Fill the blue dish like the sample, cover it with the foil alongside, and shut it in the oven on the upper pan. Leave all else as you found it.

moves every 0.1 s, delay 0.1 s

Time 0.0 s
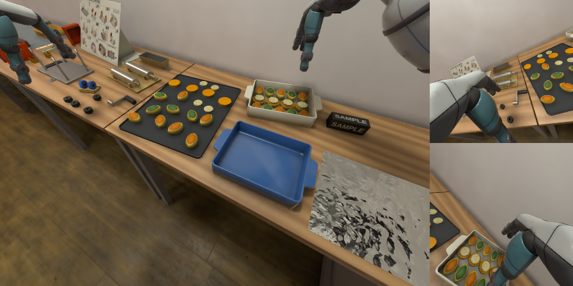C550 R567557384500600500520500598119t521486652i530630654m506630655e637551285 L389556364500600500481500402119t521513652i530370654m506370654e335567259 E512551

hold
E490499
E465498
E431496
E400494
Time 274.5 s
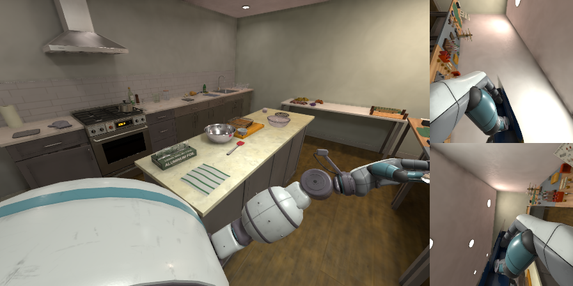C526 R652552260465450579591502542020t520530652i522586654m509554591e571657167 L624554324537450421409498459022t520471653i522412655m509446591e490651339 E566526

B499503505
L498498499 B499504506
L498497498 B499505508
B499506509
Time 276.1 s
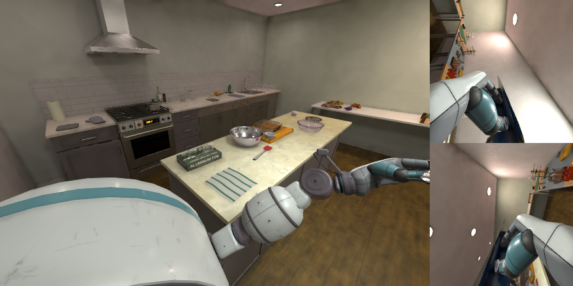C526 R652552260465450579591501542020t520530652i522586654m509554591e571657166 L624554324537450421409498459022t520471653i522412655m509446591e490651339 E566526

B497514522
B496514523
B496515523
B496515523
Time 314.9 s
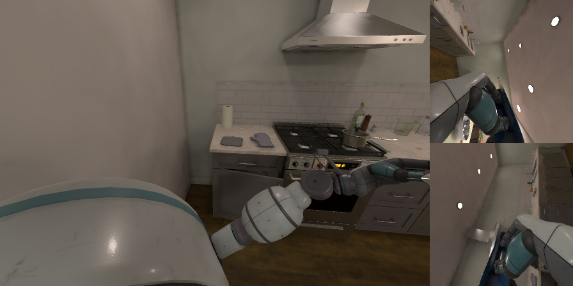C525 R652552260465450579591501542021t520529653i522587655m509554591e571657166 L624554324537450421409498459022t520471653i522412655m509446591e490651339 E566526

B504508501
B504508501
B504509502
B505510502
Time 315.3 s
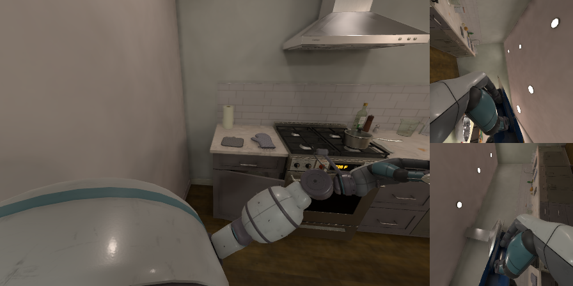C526 R652552260465450579591501542021t520529653i522587655m509554591e571657166 L624554324537450421409498459022t520471653i522412655m509446591e490651339 E566526

B505510502
B505510502
B506510502
B506511502
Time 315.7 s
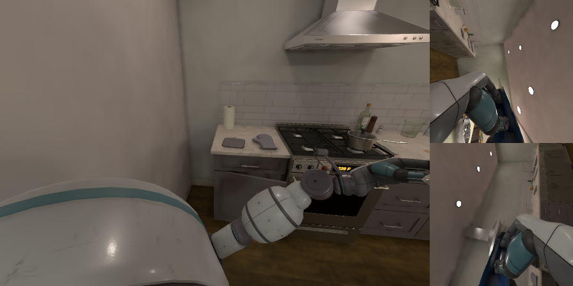C526 R652552260465450579591502542021t520529653i522587655m509554591e571657165 L624554324537450421409498459022t520471653i522412655m509446591e490651338 E566526

B506512502
B506512502
B506512502
B506512502
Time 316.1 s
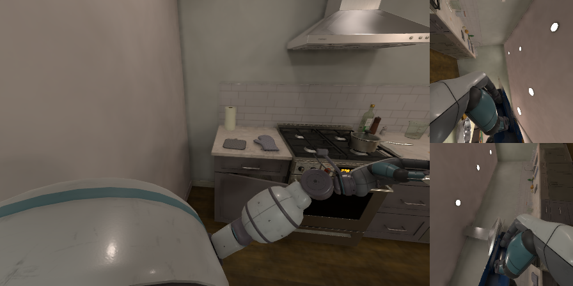C526 R652552260465450579591501542021t520529653i522587655m509554591e571657165 L624554324537450421409498459022t520471653i522412655m509446591e490651338 E566526

B507513502
B507513503
B507514503
B507514503
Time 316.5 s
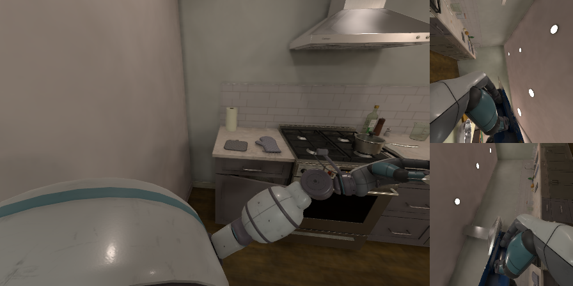C526 R652552260465450579591501542021t520529653i522587655m509554591e571657165 L624554324537450421409498459022t520471653i522412655m509446591e490651338 E566526

B507514502
B507514502
B508514503
B508515503
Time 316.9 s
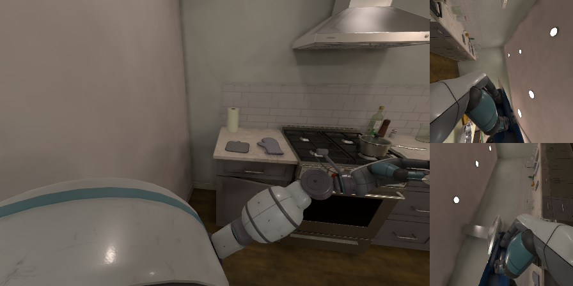C526 R652552260465450579591501542021t520529653i522587655m509554591e571657165 L624554324537450421409498459022t520471653i522412655m509446591e490651338 E566526

B508515503
B508515502
B508515503
B508516503
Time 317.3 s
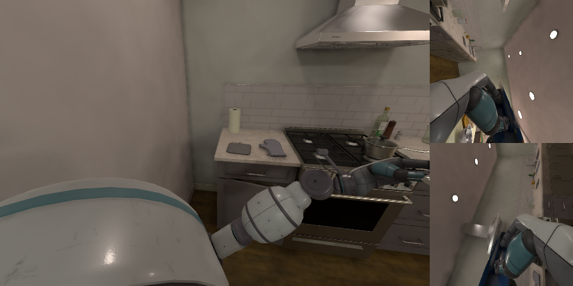C526 R652552260465450579591501542021t520529653i522587655m509554591e571657165 L624554324537450421409498459022t520471653i522412655m509446591e490651338 E566526

B508516503
B508516503
B508516503
B508516503
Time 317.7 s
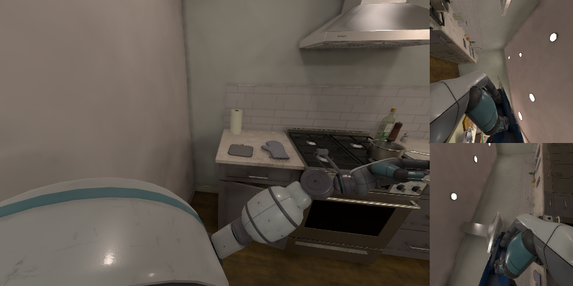C526 R652552260465450579591501542021t520529653i522587655m509554591e571657165 L624554324537450421409498459022t520471653i522412655m509446591e490651338 E566526

B509516503
B509516503
B508517503
B508517503
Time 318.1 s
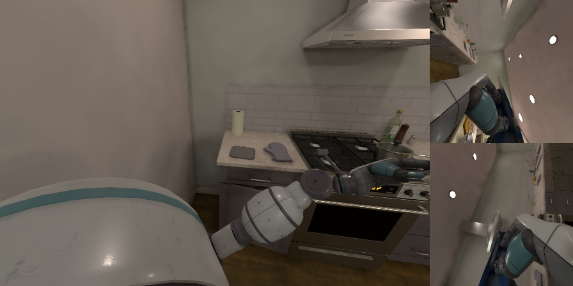C526 R652552260465450579591501542021t520529653i522587655m509554591e571657165 L624554324537450421409498459022t520471653i522412655m509446591e490651338 E566526

B508516503
B509516503
B509516503
B509516503
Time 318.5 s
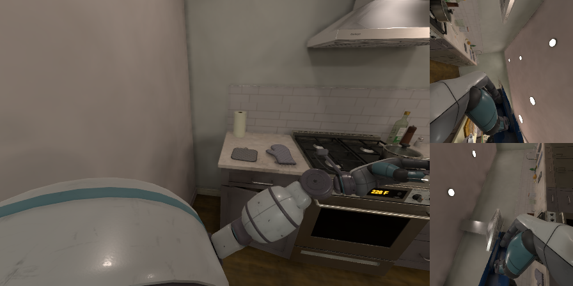C526 R652552260465450579591501542021t520529653i522587655m509554591e571657165 L624554324537450421409498459022t520471653i522412655m509446591e491651338 E566526

B508516503
B508517503
B508517503
B508516503
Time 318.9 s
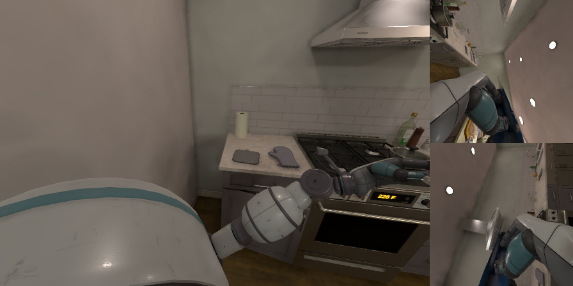C526 R652552260465450579591501542021t520529653i522587655m509554591e571657165 L624554324537450421409498459022t520471653i522412655m509446591e490651338 E566526

B508515503
B508515503
B508516502
B508516502
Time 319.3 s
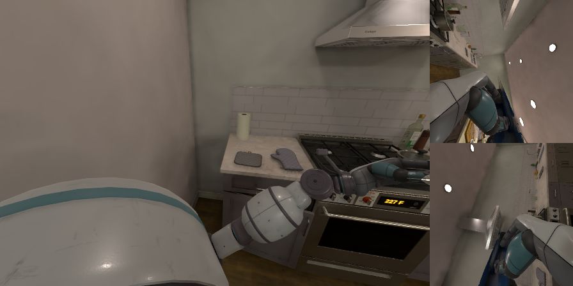C526 R652552260465450579591501542021t520529653i522587655m509554591e571657165 L624554324537450421409498459022t520471653i522412655m509446591e490651338 E566526

B508515503
B508515503
B508515503
B508515503
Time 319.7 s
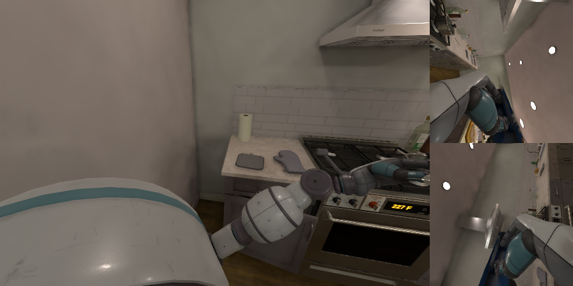C526 R652552260465450579591501542021t520529653i522587655m509554591e571657165 L624554324537450421409498459022t520471653i522412655m509446591e490651338 E566526

B507514503
B507514502
B507514502
B507513502
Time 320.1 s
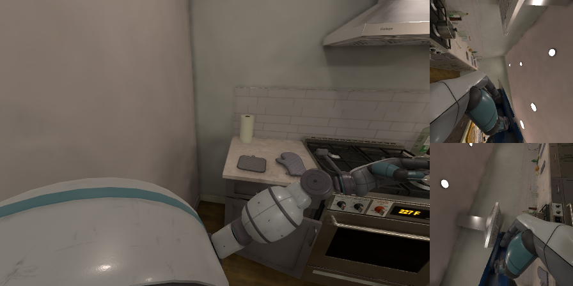C526 R652552260465450579591501542021t520529653i522587655m509554591e571657165 L624554324537450421409498459022t520471653i522412655m509446591e490651338 E566526

B507513503
B507513503
B506513502
B506512502
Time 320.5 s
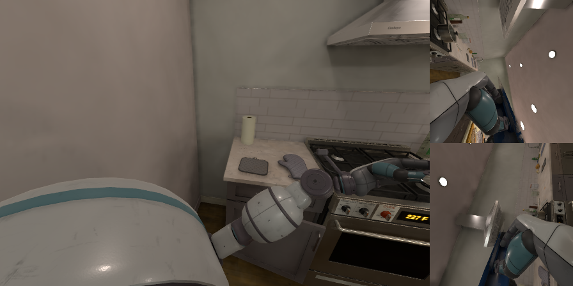C526 R652552260465450579591501542021t520529653i522587655m509554591e571657165 L624554324537450421409498459022t520471653i522412655m509446591e490651338 E566526

B506512502
B506511502
B506511502
B506510502
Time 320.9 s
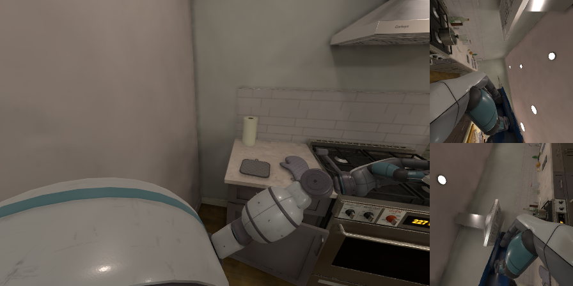C526 R652552260465450579591501542021t520529653i522587655m509554591e571657166 L624554324537450421409498459022t520471653i522412655m509446591e490651339 E566526

B505510502
B505510502
B505510502
B505509501
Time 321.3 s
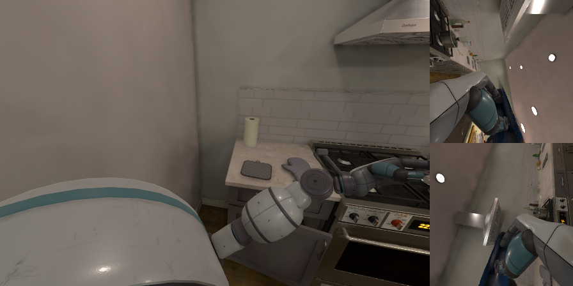C526 R652552260465450579591501542021t520529653i522587655m509554591e571657166 L624554324537450421409498459022t520471653i522412655m509446591e490651339 E566526

B504508501
B504508502
B504507502
B504507501
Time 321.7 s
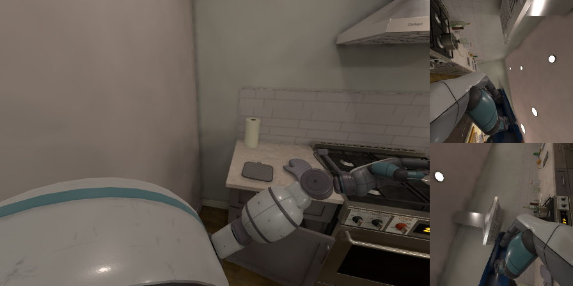C526 R652552260465450579591501542021t520529653i522587655m509554591e571657166 L624554324537450421409498459022t520471653i522412655m509446591e490651339 E566526

B503507501
B503506501
B503505501
B503505501
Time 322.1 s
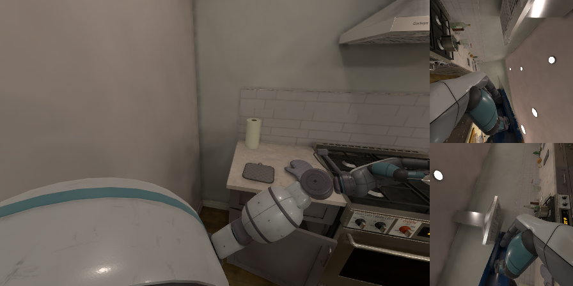C526 R652552260465450579591501542021t520529653i522587655m509554591e571657166 L624554324537450421409498459022t520471653i522412655m509446591e490651339 E566526

B502505501
B502504501
B502503501
B501503500
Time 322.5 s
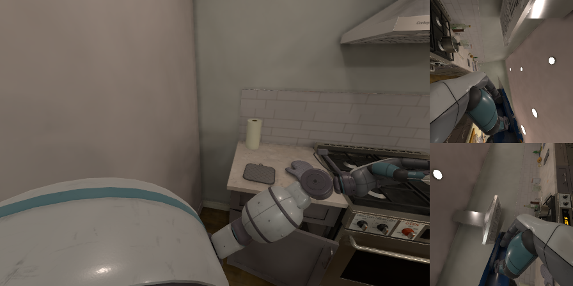C526 R652552260465450579591501542021t520529653i522587655m509554591e571657166 L624554324537450421409498459022t520471653i522412655m509446591e490651339 E566526

B501503500
hold
B501501501
hold
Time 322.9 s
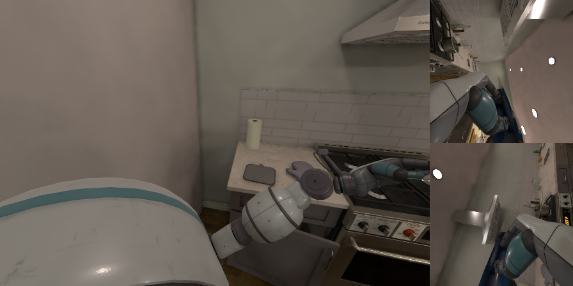C526 R652552260465450579591501542021t520529653i522587655m509554591e571657166 L624554324537450421409498459022t520471653i522412655m509446591e490651339 E566526

hold
hold
hold
R499499500 E498501
E483506
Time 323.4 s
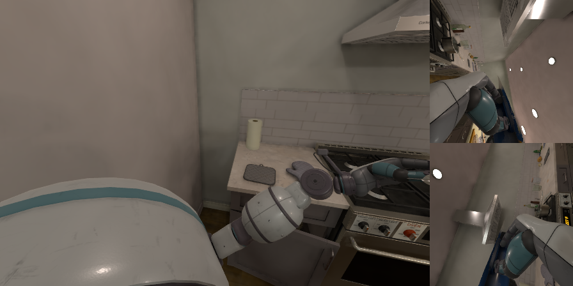C526 R652552260464450579591501542021t520529653i522587655m509554591e571657166 L624554324537450421409498459022t520471653i522412655m509446591e490651339 E566526

R499499500 E455516
E421527
E389539
E365547
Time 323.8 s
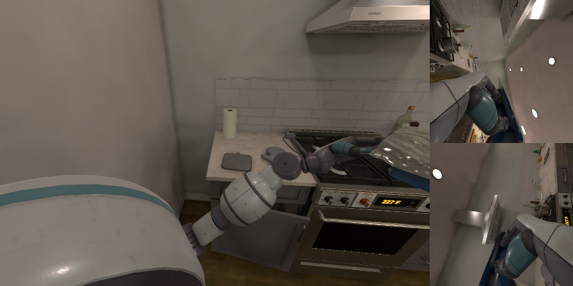C530 R643551289450450570581501559021t520529653i522587655m509554591e582656181 L603553346552450430419498441022t520471653i522412655m509446591e469650335 E554530

E352551
E352551
E365547
E389539
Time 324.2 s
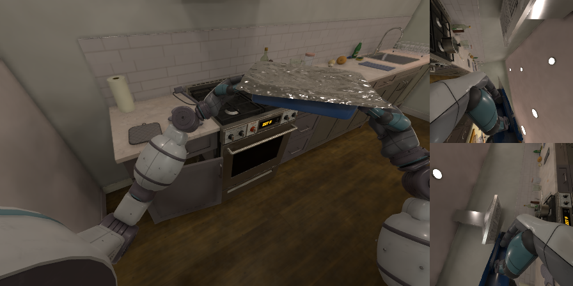C542 R585547360419450529533501594021t520529653i522587655m509554591e596652237 L519549384582450472467498406022t520471653i522412655m509446591e415646299 E520542

E422527
hold
hold
hold
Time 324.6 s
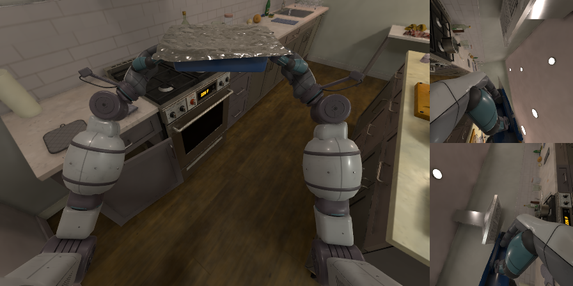C548 R539545381414450501500501600021t520529653i522587655m509554591e589650268 L469547382587450500499498400022t520471653i522412655m509446591e398644268 E501548

hold
hold
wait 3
R499497499499500500500 L501498499499500499500
hold
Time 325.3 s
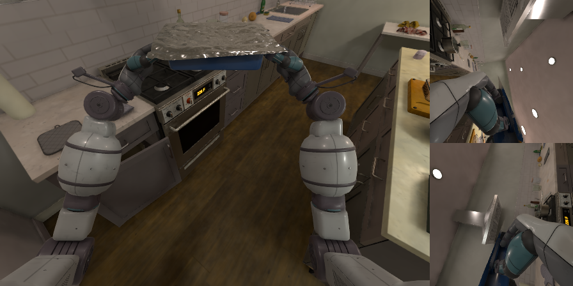C548 R537545382414450500499502600021t520529653i522587655m509554591e589650269 L467546382587450501500498400022t520471653i522412655m509446591e398644267 E500549

R499496499499500500500 L501497499499500500500
R499497499499500500500
hold
hold
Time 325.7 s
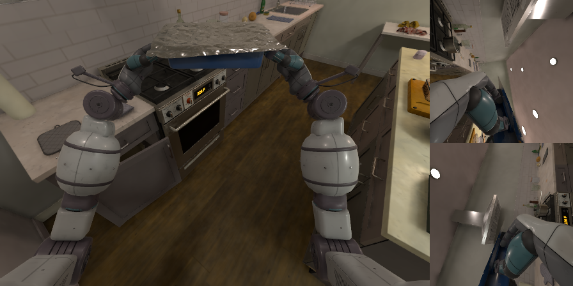C548 R537544382413450501499503600021t520529653i522587655m509554591e590649270 L467546382587450502500497400022t520471653i522412655m509446591e397643267 E500549

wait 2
B501499501
hold
B502498502
B502498502
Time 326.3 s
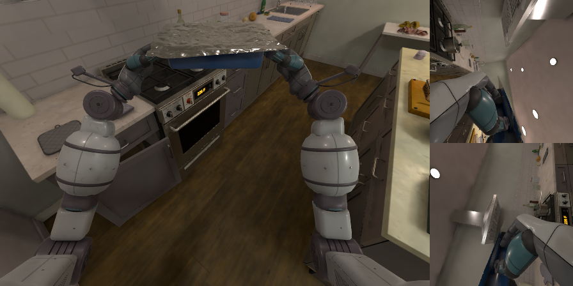C548 R537544382413450501499503600021t520529653i522587655m509554591e590649270 L467546382587450502500497400022t520471653i522412655m509446591e397643267 E500549

B503497503
B503497504
B504497504
B505496504
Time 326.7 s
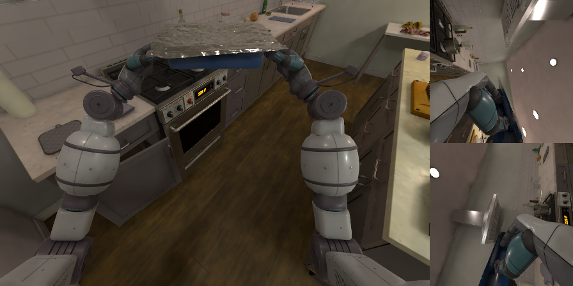C548 R537544382413450501499503600021t520529653i522587655m509554591e590649269 L467546382587450502500497400022t520471653i522412655m509446591e396643267 E500549

B505495505
B505495506
B506495506
B506494506
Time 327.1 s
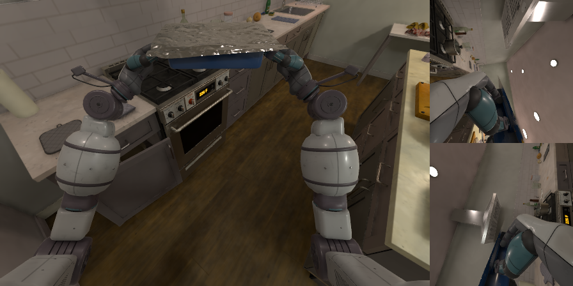C548 R537544382413450501499503600021t520529653i522587655m509554591e590649270 L467546382587450502500497400022t520471653i522412655m509446591e396643267 E500549

R498498499 L501498499 B507494507
B507494508
B508493508
B508492508
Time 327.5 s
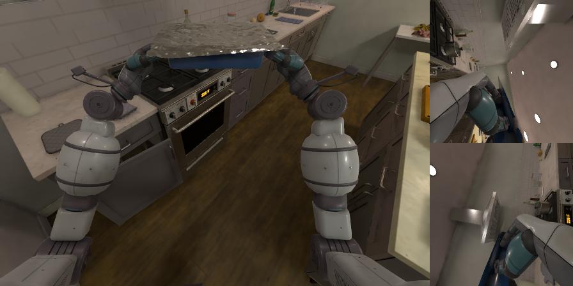C548 R537544382413450501499503600021t520529653i522587655m509554591e590649269 L467546382587450502500497400022t520471653i522412655m509446591e396643267 E500549

B509492509
B509492510
B509492510
B510491510
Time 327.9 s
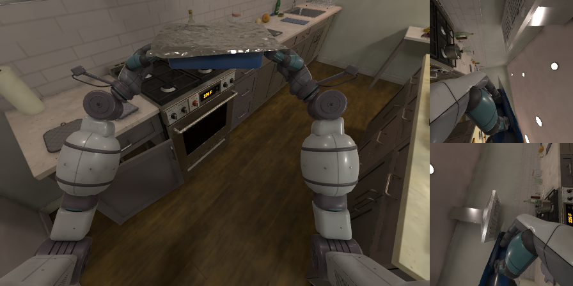C548 R537544382413450501499503600021t520529653i522587655m509554591e589649269 L467546382587450502500497400022t520471653i522412655m509446591e396643267 E500549

B510491510
B510490511
B511490511
B511490511
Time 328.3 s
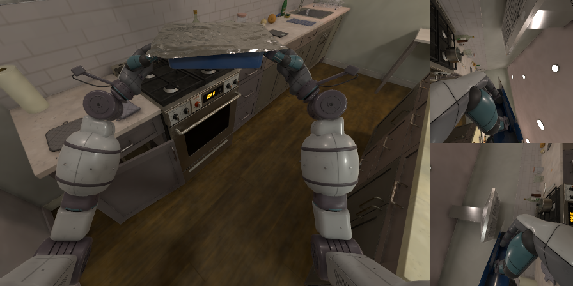C548 R537544382413450501499503600021t520529653i522587655m509554591e589649269 L467546382587450502500497400022t520471653i522412655m509446591e396643267 E500549

B511490512
B512490512
B512489513
B512489512
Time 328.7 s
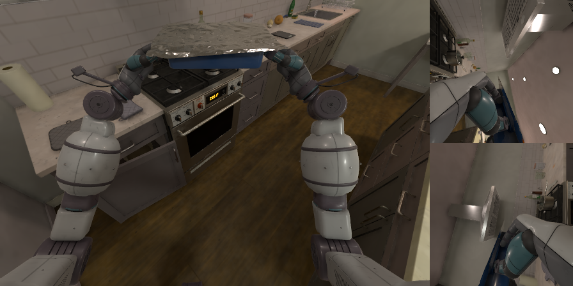C548 R537544382413450500499503600021t520529653i522587655m509554591e590649269 L467546382587450502500497400022t520471653i522412655m509446591e396643267 E500549

B512488513
B513488513
B513488514
B513489513
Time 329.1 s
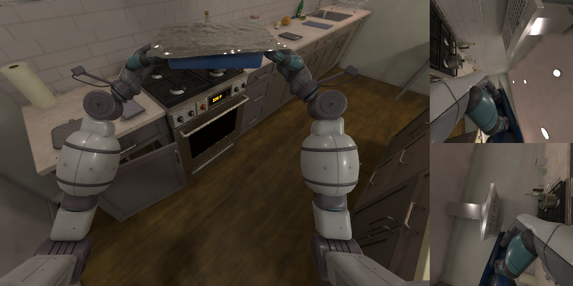C548 R537544382413450500499503600021t520529653i522587655m509554591e589649269 L467546382587450502500497400022t520471653i522412655m509446591e396643267 E500549

B513489513
B513488513
B514488514
B514488514
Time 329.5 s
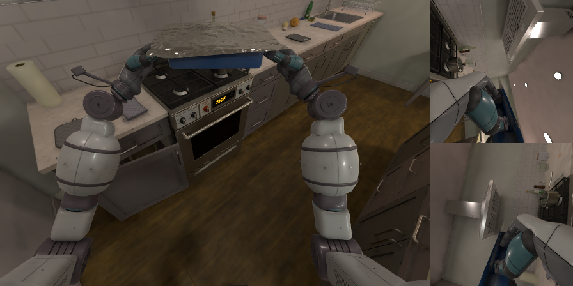C548 R537544382413450500499503600021t520529653i522587655m509554591e590649269 L467546382587450502500497400022t520471653i522412655m509446591e396643267 E500549

B514488514
B513487514
B513487514
B513488514
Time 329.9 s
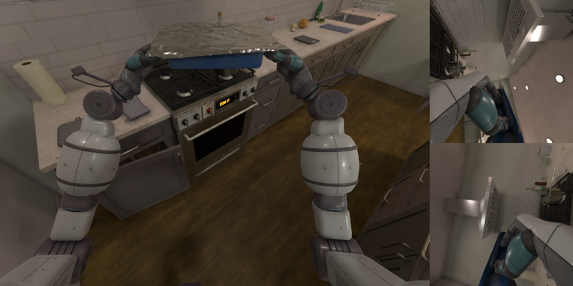C548 R537544382413450501499503600021t520529653i522587655m509554591e590649268 L467546382587450502500496400022t520471653i522412655m509446591e396643266 E500549

B514488514
B514488514
B514488514
B513488514
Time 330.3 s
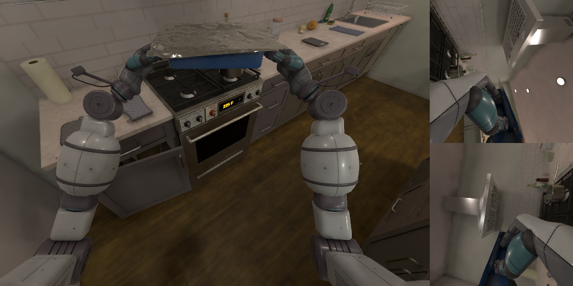C548 R537544382413450501499503600021t520529653i522587655m509554591e590649269 L467546382587450502500497400022t520471653i522412655m509446591e396643266 E500549

B513488514
B513488514
B513488513
B513488513
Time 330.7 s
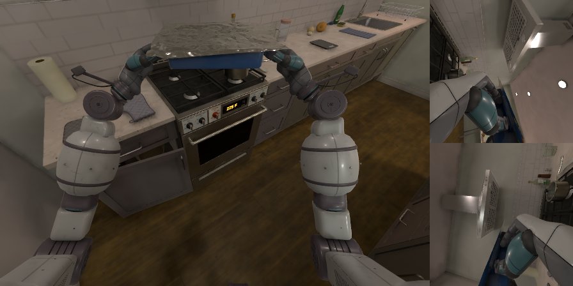C548 R537544382413450500499503600021t520529653i522587655m509554591e589649269 L467546382587450502500497400022t520471653i522412655m509446591e396643267 E500549

B513489513
B512489513
B512489512
B512489512
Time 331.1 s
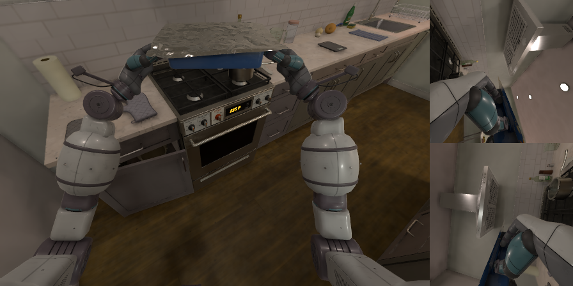C548 R537544382413450501499503600021t520529653i522587655m509554591e589649269 L467546382587450502500496400022t520471653i522412655m509446591e396643266 E500549

B512490512
B511490512
B511490512
B511490511
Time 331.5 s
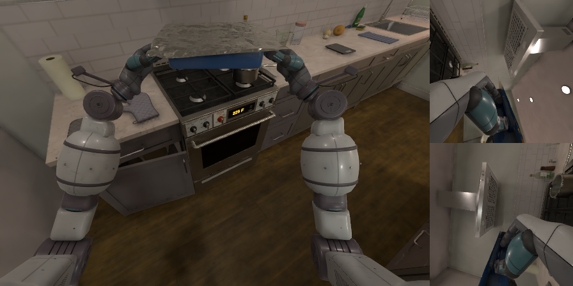C548 R537544382413450501499503600021t520529653i522587655m509554591e589649269 L467546382587450502500496400022t520471653i522412655m509446591e396643266 E500549

B511490511
B510491510
B510491510
B509491510
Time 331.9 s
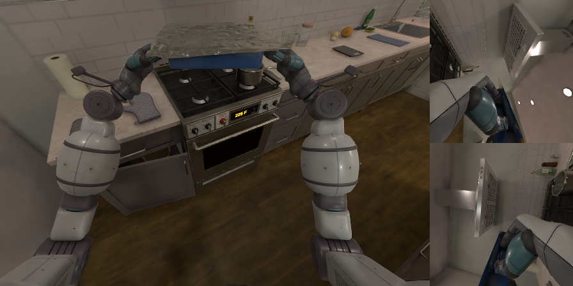C548 R537544382413450501499503600021t520529653i522587655m509554591e589649269 L467546382587450502500497400022t520471653i522412655m509446591e396643266 E500549

B509492510
B508493509
B508493508
B508493508
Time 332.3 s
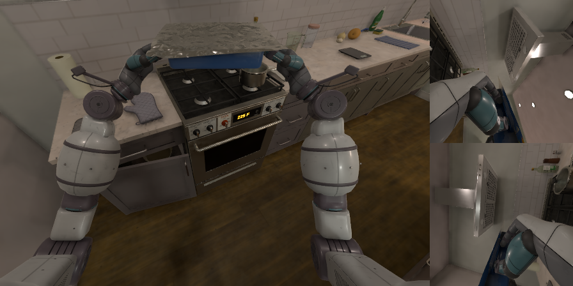C548 R537544382413450500499503600021t520529653i522587655m509554591e590649270 L467546382587450502500497400022t520471653i522412655m509446591e397643267 E500549

B507493507
B507493507
B506494506
B506495506
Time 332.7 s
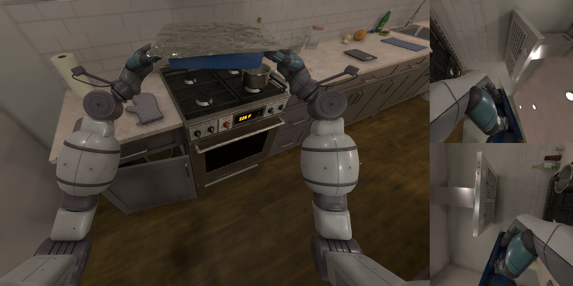C548 R537544382413450500499503600021t520529653i522587655m509554591e590649269 L467546382587450502500497400022t520471653i522412655m509446591e396643267 E500549

B505495506
B505496506
B504496505
B504496503
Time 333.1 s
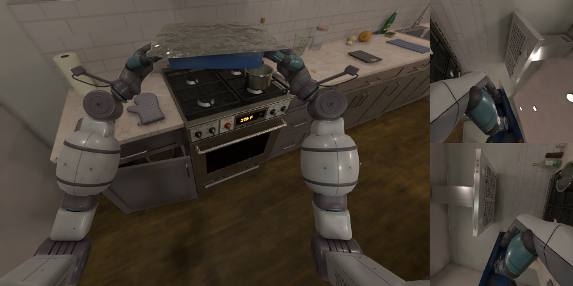C548 R537544382413450500499503600021t520529653i522587655m509554591e590649269 L467546382587450502500497400022t520471653i522412655m509446591e397643267 E500549

B504497503
B503498503
B502498503
B502498502
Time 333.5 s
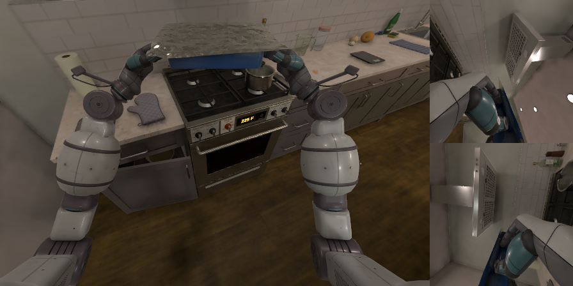C548 R537544382413450501499503600021t520529653i522587655m509554591e590649269 L467546382587450502500496400022t520471653i522412655m509446591e396643267 E500549

hold
hold
hold
B500499501
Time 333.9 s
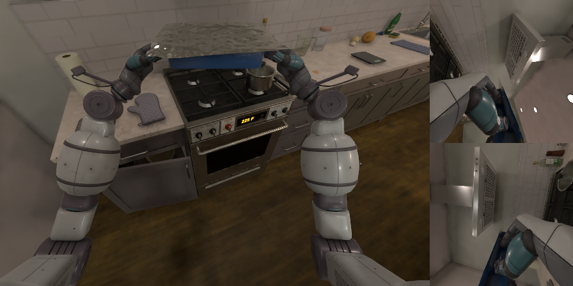C548 R537544382413450501499503600021t520529653i522587655m509554591e590649270 L467546382587450502500497400022t520471653i522412655m509446591e396643267 E500549

B501499501
B502499502
B502498502
B502498502
